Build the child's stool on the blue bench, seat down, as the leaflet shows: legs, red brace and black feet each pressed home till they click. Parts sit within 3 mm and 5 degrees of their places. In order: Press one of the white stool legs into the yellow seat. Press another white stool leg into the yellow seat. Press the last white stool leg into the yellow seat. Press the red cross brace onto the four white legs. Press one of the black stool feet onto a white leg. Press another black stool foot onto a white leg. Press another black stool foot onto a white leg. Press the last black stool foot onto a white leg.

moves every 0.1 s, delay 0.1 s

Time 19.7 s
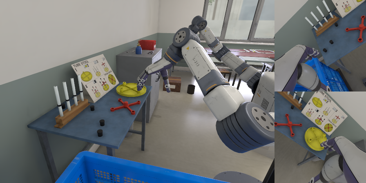C524 R565548515500600500404500529096t515488623i521606624m504606625r487607622l472604602e649548538 L515562404500600500596500471096t515512623i521394624m504394625r487393622l472396602e561555328

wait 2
Li501500500r500511501l500502501
Li502500500m501500500r500542494l502524507
Li502500500m502500500r502563467l506554496
Lr503551448l507561468
Ll504537454
Ll502511463
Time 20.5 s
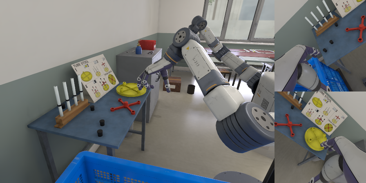C524 R565548515500600500404500529096t515488623i521606624m504606625r487607622l472604602e649548538 L515562404500600500596500471096t515512623i523394624m506394625r490460581l478459586e561555328

Ll500500484
Lr500499495l501500495
R500499500 L500499500l500500498
R500496500e500496500 L500496500e500496500
R500491500e500491500 L500491500e500491500
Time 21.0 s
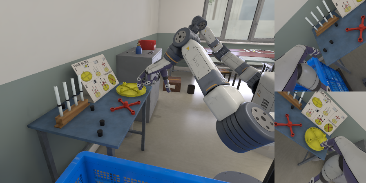C524 R565548515500600500404500529096t515488623i521606624m504606625r487607622l472604602e648548538 L515562404500600500596500471096t515512623i523394624m506394625r490460567l479461560e561555328

R500486500e500486500 L500486500e500486500
R500483500e500482500 L500483500e500483500
R500479500e500479500 L500479500e500479500
R500475500e499476499 L500475500e500476501
R500473500e498476499 L500472500e500475502
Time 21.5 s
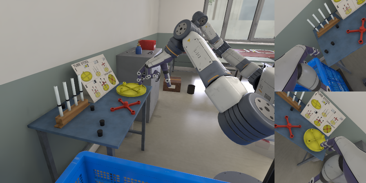C524 R565540515500600500404500529096t515488623i521606624m504606625r487607622l472604602e648539538 L515553404500600500596500471096t515512623i523394624m506394625r490460566l479461560e561546328

R500474500e499476499 L500473500e500476501
R500476500e500477500 L500476500e500477500
R500478500e500477500 L500479500e500478499
R500476500e500477500 L500477500e500477500
R500477500e500477500 L500477500e500477500
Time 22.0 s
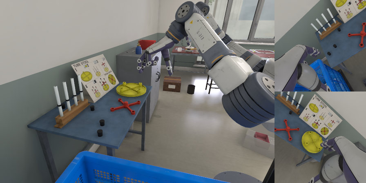C524 R565527515500600500404500529096t515488623i521606624m504606625r487607622l472604602e648527537 L515541404500600500596500471096t515512623i523394624m506394625r490460566l479461560e561534329

R500478499e500477500 L500477500e500477500
R500477500e500477500 L500477500e500477500
R500477500e500477500 L500477500e500477500
R500478500e500478500 L500478500e500478500
R500480500e501479500 L500479500e500478499
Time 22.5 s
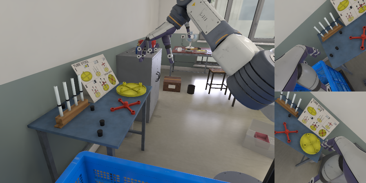C524 R565516515500600500404500529096t515488623i521606624m504606625r487607622l472604602e648516537 L515529404500600500596500471096t515512623i523394624m506394625r490460566l479461560e561523329

R500479500e501479500 L500479500e500479499
R500479500e500479500 L500479500e500479500
R500479500e500479500 L500479500e500479500
R500479500e500479500 L500479500e500479500
R500479500e500479500 L500479500e500479500
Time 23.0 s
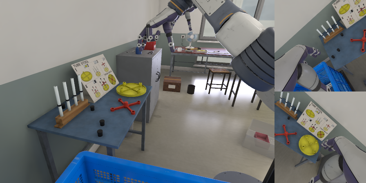C524 R565505515500600500404500529096t515488623i521606624m504606625r487607622l472604602e648505537 L515519404500600500596500471096t515512623i523394624m506394625r490460566l479461560e561512329

R500479500e500479500 L500480500e500480500
R500478500e500479500 L500479500e500479500
R500478500e500479500 L500479500e500479500
R500480500e500480501 L500480500e500479500
R500479500e500478500 L500478500e500478500
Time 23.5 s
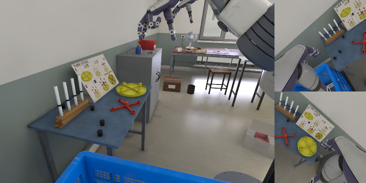C524 R565495515500600500404500529096t515488623i521606624m504606625r487607622l472604602e648495537 L515508404500600500596500471096t515512623i523394624m506394625r490460566l479461560e561502329

R500478500e500478500 L500478500e500478500
R500479500e500479500 L500479500e500479500
R500479500e500479500 L500479500e500479500
R500479500e500478500 L500478500e500478500
R500477500e500477500 L500477500e500477500
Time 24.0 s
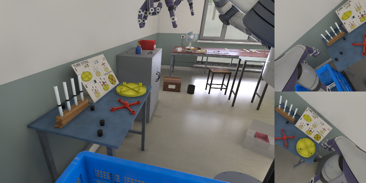C524 R565484515500600500404500529096t515488623i521606624m504606625r487607622l472604602e648484537 L515498404500600500596500471096t515512623i523394624m506394625r490460566l479461560e561491329

R500478500e500477500 L500478500e500477500
R500480500e501479501 L500480500e500479499
R500484500e502480502 L500484500e500481498
R500488500e502485502 L500488500e500485498
R500493500 L500493500
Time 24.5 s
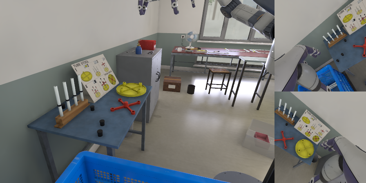C524 R565475515500600500404500529096t515488623i521606624m504606625r487607622l472604602e649474538 L515488404500600500596500471096t515512623i523394624m506394625r490460566l479461560e561481328

R500497500 L500497500
hold
hold
hold
hold
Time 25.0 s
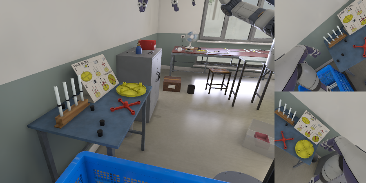C524 R565473515500600500404500529096t515488623i521606624m504606625r487607622l472604602e648473538 L515487404500600500596500471096t515512623i523394624m506394625r490460566l479461560e561480328

B503500498
B510500494
B520500488
B531500483
B540501478
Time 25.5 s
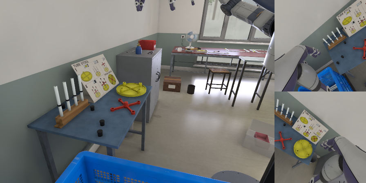C524 R562473520500600500405500532096t515488623i521606624m504606625r487607622l472604602e645473541 L509486410500600500595501468096t515512623i523394624m506394625r490460566l479461560e552480334

B547502473
B554502469
B559504466
B563507463
B566508461
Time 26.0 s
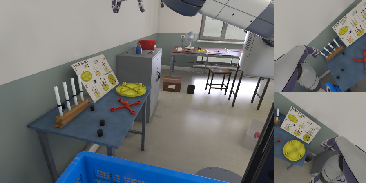C524 R548473540500600500410500543096t515488623i521606624m504606625r487607622l472604602e633473551 L482487438500600500590500457096t515512623i523394624m506394625r490460566l479461560e515480356

B568510461
B569512461
B566514462
B562516463
B559516464
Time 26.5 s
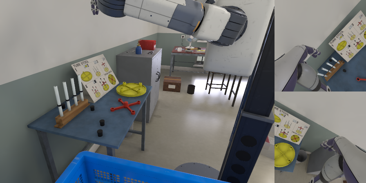C524 R531474563500600500417500556096t515488623i521606624m504606625r487607622l472604602e618473560 L451487471500600500583500445096t515512623i523394624m506394625r490460566l479461560e474480385

B553516468
B545515473
B538513476
B530511481
B521509487
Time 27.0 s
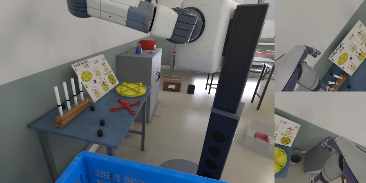C524 R522474577500600500423500564096t515488623i521606624m504606625r487607622l472604602e608473565 L433487493500600500577500436096t515512623i523394624m506394625r490460566l479461560e447480405

B512505493
hold
hold
hold
hold
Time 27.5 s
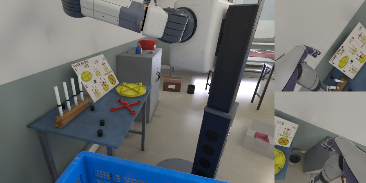C524 R522473578500600500424500565096t515488623i521606624m504606625r487607622l472604602e607473566 L432487496500600500576500436096t515512623i523394624m506394625r490460566l479461560e444480408

hold
hold
hold
hold
hold
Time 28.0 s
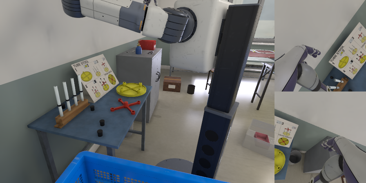C524 R521473578500600500424500565096t515488623i521606624m504606625r487607622l472604602e607473566 L431487496500600500576500436096t515512623i523394624m506394625r490460566l479461560e444480408

L497510498t500491501i501513501m500509500
L493522497500501500500t500488501i501515501m500512500
L488535495500502500500t500487501i500513500m500512500
L486543494500503500500t500488500i500511500m500512500
L484551492500504500500t500487500i500512500m500512500
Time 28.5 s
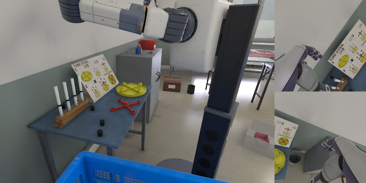C524 R521473578500600500424500565096t515488623i521606624m504606625r487607622l472604602e607473566 L428499494500600500575500434073t515498624i524412625m506408625r490460566l479461560e442488403

L484555492500505500500t500488500i500512500m500512500e497527476
L483557491500506500500t500488500i500512500m500512500
L482557491500507500500t500489500i500511500m500512500
L482557491500507500500t500490500i500505500m500512500
L482557492500506500500t500492500i500504500m500505500
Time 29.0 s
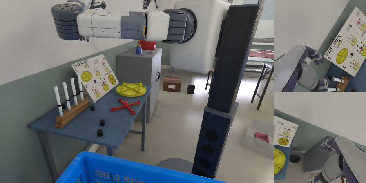C524 R521473578500600500424500565096t515488623i521606624m504606625r487607622l472604602e607474566 L419527490500600500568500426036t515480624i524430625m506428625r490460566l479461560e441502392

L483557492500506500500t500497500m500504500
L483558491500506500500t500501500i500501500e504522483
L482557492501506500500t501492498i499506499m500506498r500500498l500500499e504518486
L482556492501505500500t500499500i500501500m500501500r500500499l501500500
L484552494t500491498i500504499m500504499r500500499l500500499
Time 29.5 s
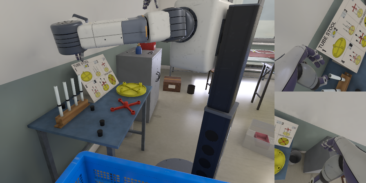C524 R521473578500600500424500565096t515488623i521606624m504606625r487607622l472604602e607473566 L410555486500600500560500420023t516472624i523434625m506434624r490460565l479461559e443512385

L486544497500502501500t499502501i500498500m500498501r500500501l500500501
L489532500
L492521500
L496510500t500502500
hold
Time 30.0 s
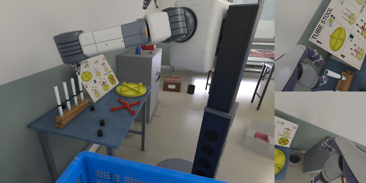C524 R521473578500600500424500565096t515488623i521606624m504606625r487607622l472604602e607473566 L405570485500600500558500419027t515474624i523432625m506432625r490460566l478461560e444518386

hold
hold
L502509500t500495500i500503500m500505500
L503519500
L503523499i500504500m500505500
L501519499t500496500i500504500m500505500
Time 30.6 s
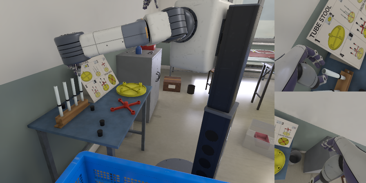C524 R521473578500600500424500565096t515488623i521606624m504606625r487607622l472604602e607473566 L406574485499600500558500419020t515470624i523435625m506436625r490460566l478461560e444520386

L500513500m500505500
L500508500t500496500i500504500m500505500
L500503500t500496500i500504500m500505500
Lt500496500i500504500m500505500
Lt500499500i500499500m500501500
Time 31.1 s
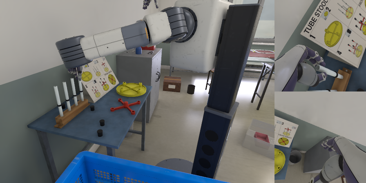C524 R521473578500600500424500565096t515488623i521606624m504606625r487607622l472604602e607473566 L406579485499600500558500419010t515467625i523440625m506443626r490460566l478461560e444522386

Lt501491497i500503499m500503498r500500499l500500498
L500500500t502483494i499507498m500507496r500500497l501500497
L500499500t502479492i498510497m500510495
L500493500t502481493i498510496r500500497l501499497
L500485500t502481493i498512496m499510495r500500497
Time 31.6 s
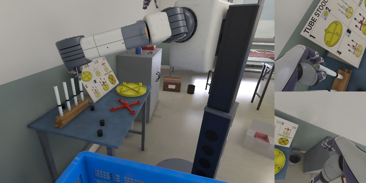C524 R521473578500600500424500565096t515488623i521606624m504606625r487607622l472604602e607473566 L406579485499600500558500419007t516464624i524440625m506445625r490460563l479461557e444522386

L500475500l501500498
L500469500r500500497l500500498e497486499
L500470500i497513495m500505497l500500498e497485499
L500475500
L500485500500500499500t501481493m500504499r500499497l500499498
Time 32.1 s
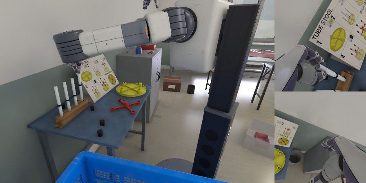C524 R521473578500600500424500565096t515488623i521606624m504606625r487607622l472604602e607473566 L406566485499600500559500419004t516463624i524440626m505448623r491460559l479460554e443516385

hold
hold
Lt500482493m500504498r499499499l500499499
hold
L504499503
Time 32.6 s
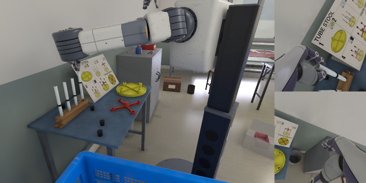C524 R521473578500600500424500565096t515488623i521606624m504606625r487607622l472604602e607473566 L406564485500600500559500419004t516463624i524439626m505448624r490458557l478459551e443516385

L512496509500501500500i497514495r500499499
L522494517500502500500
L530493525500503500500
L537493530500504500500
L542494534501505501500
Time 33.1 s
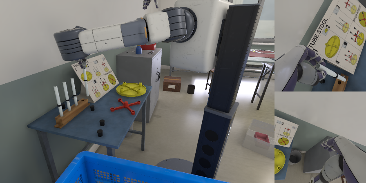C524 R521473578500600500424500565096t515488623i521606624m504606625r487607622l472604602e607473566 L418562494500600500555500417004t516463624i523439626m505448624r490457556l478458551e442516391

L544497535501506501500e498500527
L545498537501508500500
L544498537501508500500
L544499537501508500500t499482492i498515494m501503498
L545500537501509500500
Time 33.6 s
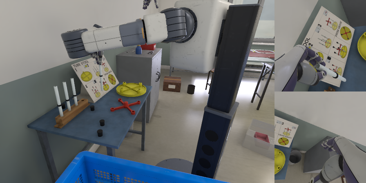C524 R521473578500600500424500565096t515488623i521606624m504606625r487607622l472604602e607474566 L439560512499600502545502411004t516463624i524439626m506448624r490457556l478458551e442518406

L545500538501509500500
L544500537501509500500e507500538
L543500537501509500500
L544500537501509500500t499482493m500503499
L545503538501509500500
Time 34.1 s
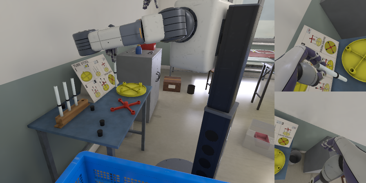C524 R521473578500600500424500565096t515488623i521606624m504606625r487607622l472604602e607473566 L461561530500600503530503405004t515463623i525440625m506448624r490457556l478458551e447519425

L544504538501509501500
L543505537501508501500
L543505537501508500500e521502539
L543506538502507500500e524501540
L542507538502507500500e526501538
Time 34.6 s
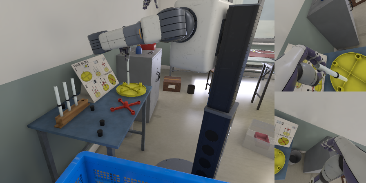C524 R521473578500600500424500565096t515488623i521606624m504606625r487607622l472604602e607473566 L483563549500600504517504401004t514463623i525440625m506447624r490457556l478458551e456521445

L544508538501506500500
L541508535501505500500t502483493i497515494e530498536
L537507531e528491533
L527505524e523492525
L519503517e518497517
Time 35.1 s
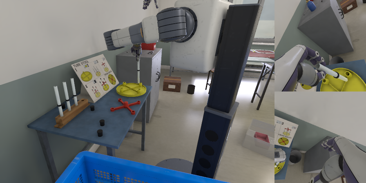C524 R521473578500600500424500565096t515488623i521606624m504606625r487607622l472604602e607473566 L502567566500600505510505401004t515463623i525440625m507447624r490457556l478458551e471519462

L511503510e512499511
Le505499505
hold
hold
hold
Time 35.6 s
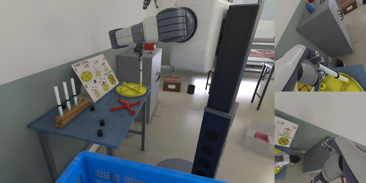C524 R521473578500600500424500565096t515488623i521606624m504606625r487607622l472604602e607473566 L504568568500600506510506401004t515463623i525440625m507447624r490457556l478458551e473519465

L499500501
L497500502t503482494i496516494m499502500
L496500503
L496500503
L498501502m500503498
L499502501
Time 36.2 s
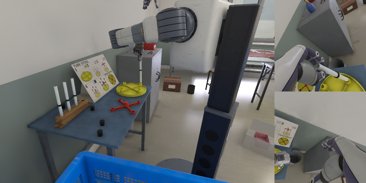C524 R521473578500600500424500565096t515488623i521606624m504606625r487607622l472604602e607473566 L503568569500600506510506401004t514462624i525440625m506447625r490457556l478458551e474519465

L500504500
L500505500
L500506499
L500506500t505482493i495516493m500502499
L500508499
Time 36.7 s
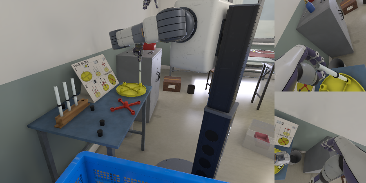C524 R521473578500600500424500565096t515488623i521606624m504606625r487607622l472604602e607473566 L503569569500600506510506401004t514462624i525440625m506447624r490457556l478458551e474520465

L500510499
L500512498
L500514498
L500515498t505483493i498516494m500501500
L500517499t503482493i499511497m500507497
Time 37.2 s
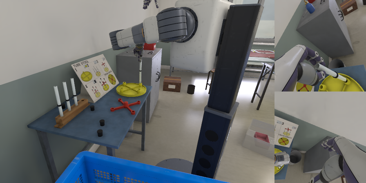C524 R521473577500600500424500565096t515488623i521606624m504606625r487607622l472604602e607474566 L504571569500600507510507401004t514462624i523439625m506448624r490457556l478458551e474521465

L500513500
L501511499
L501506499t501489496i499506498m499506497
L500505499t499507504i501498502m500499502r500501504l501501504
L500504500t499504504i501501502m500500502r500502510l501503508
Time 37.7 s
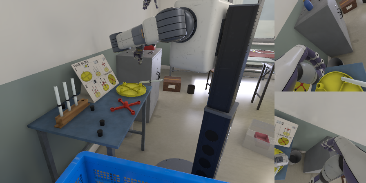C524 R521473578500600500424500565096t515488623i521606624m504606625r487607622l472604602e607473566 L504576568500600506510506401000t516455621i523446624m506449623r490458556l478458551e475524464

Lt499502502i500502501r500502509
hold
Lt501490496i499505498m500505497r500500501l500499500
Lt502482493i498508496m500509495r500500497l500500498
Lt502484494l501500497
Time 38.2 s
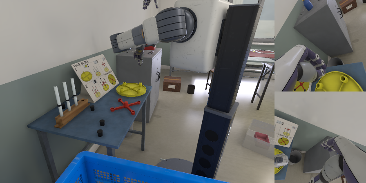C524 R521473578500600500424500565096t515488623i521606624m504606625r487607622l472604602e607473566 L504577569500600506510506401000t515457624i523448625m506449625r490460565l479461559e475524464

L500496500498500500500t500494498i499503499m499504499r500500497l501499497
L500490501495500500500t499498500i500501500m499502500r500500497l501499497
L500482501494500500500t500499499i500501500m499501500r500500497
L500477501r500499498l500499498
L500477500t500497498l499499500
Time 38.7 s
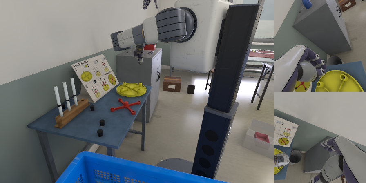C524 R521473578500600500424500565096t515488623i521606624m504606625r487607622l472604602e607473566 L504572568500600500510500400000t516457624i524447625m506450626r490460560l479460554e476520467

L500482500
L500490500t500497499l500500501
hold
Li500502499
hold
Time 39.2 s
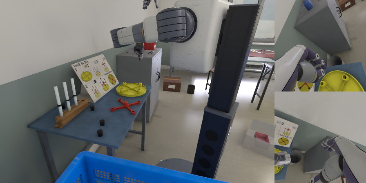C524 R521473578500600500424500565096t515488623i521606624m504606625r487607622l472604602e607473566 L504566568500600500510500400000t516457624i524447625m506450625r490459560l478459555e476517467

Lm500501499
Li499502500 B499500499
Lt500496499m500502499r500500501 B494498494
B485494485
B475489474
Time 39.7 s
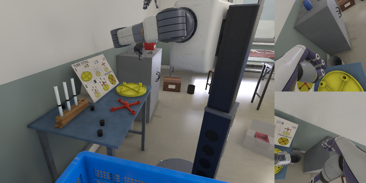C524 R523474578501600500424500565096t515488623i521606624m504606625r487607622l472604602e612473564 L506566569500600500509500400000t516457624i524448626m506450625r490459560l479459555e479517468

B466484464
B457479456
B450474449
B446470444
B446467441
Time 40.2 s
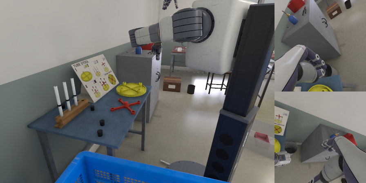C524 R571473578500600500436500576096t515488623i521606624m504606625r487607622l472604602e660473549 L552566571500600500493500400000t516457624i524448626m506450625r490459561l479459555e512517476

B446463439
B446460438
B450459440
Lt500497499m500501499 B457460445
B462462449
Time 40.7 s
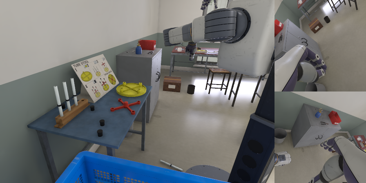C524 R640473570500600500454500589096t515488623i521606624m504606625r487607622l472604602e719474523 L621566568499600500471500404000t516457624i524448626m506450625r490459561l479459555e560517486

B468467457
B476473466
Lt500496499m500502499 B484480475
B491488485
hold
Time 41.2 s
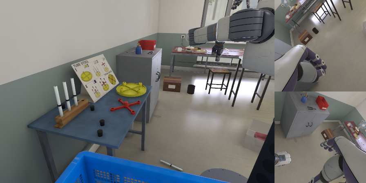C524 R681473561499600500467500594096t515488623i521606624m504606625r487607622l472604602e749474507 L662566562499600500458500409000t516457624i524448626m506450625r490459561l479459555e586517489

Lt500497499
hold
Lm499501500
hold
hold
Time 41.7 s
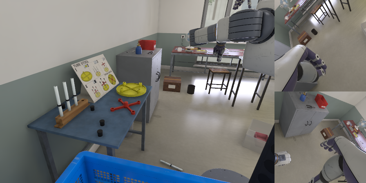C524 R680473562500600500467500594096t515488623i521606624m504606625r487607622l472604602e749473508 L661566562500600500458500409000t516457624i524448626m506450625r490459561l479459555e585517489

Lm500502499
Lt500496499
hold
hold
hold
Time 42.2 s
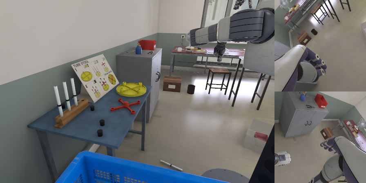C524 R681473562500600500467500594096t515488623i521606624m504606625r487607622l472604602e749473508 L661566562500600500458500409000t516457624i524448626m506450625r490459561l479459555e586517489

hold
hold
R499501500 L500502500
R500504500e500505500 L500505500e500505500
R500509500e500509500 L500509500e500509500
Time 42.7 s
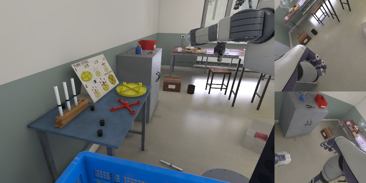C524 R681473561500600500467500594096t515488623i521606624m504606625r487607622l472604602e749474508 L662566562500600500458500409000t516457624i524448626m506450625r490459561l479459555e586518489

R501513500e500514500 L500513500e500513500
R500517501e500516500 L500516500e500516500
R500521500e500520500 L500520500e500520500
R500524500e501523500 L500524500e500523500
R500527500e502525500 L500527500e500525500
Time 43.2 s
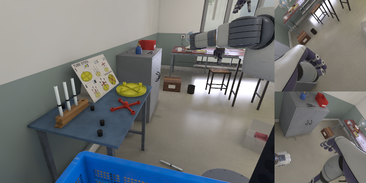C524 R681482561500600500467500594096t515488623i521606624m504606625r487607622l472604602e749483507 L662574562500600500458500409000t516457624i524448626m506450625r490459561l479459555e586527489

R500526500e501524500 L500527500e500525500
R500524500e500523500 L500525500e500524500
R500522500e500523500 L500523500e500523500
R500522500e500522500 L500522500e500523500
R500523500e500523500 L500522500e500523500
